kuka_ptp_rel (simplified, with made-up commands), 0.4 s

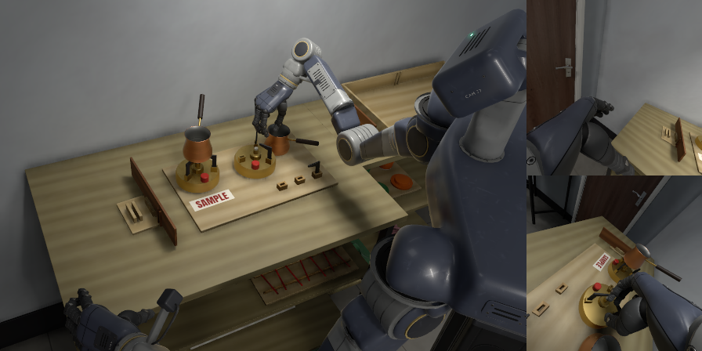R joints 45 53 -4 56 44 -110 -79, 503 -443 131, -4 4 -100, 60 80 1, 20, tips 15 30 124, 23 64 125, 6 65 126, -10 40 66, -21 39 60. L joints 43 32 -2 100 61 -89 10, 521 310 269, 31 -72 -62, -95 -24 -20, 96, tips 15 12 123, 21 -106 124, 4 -106 125, -13 -107 122, -28 -104 102. Torso joints 577. Base. Camera 160 736 1052, 21 -72 -67, -93 -35 8

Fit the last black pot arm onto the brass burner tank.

R: PTP_REL {A1 8.91, A2 5.23, A3 -23.51, A4 -5.04, A5 18.96, A6 -4.89, A7 -10.80}
R: GRIP(19.9)
L: PTP_REL {A1 0.00, A2 0.21, A3 0.00, A4 0.09, A5 0.00, A6 -0.14, A7 0.26}
SET_torso({t1 -1.6})
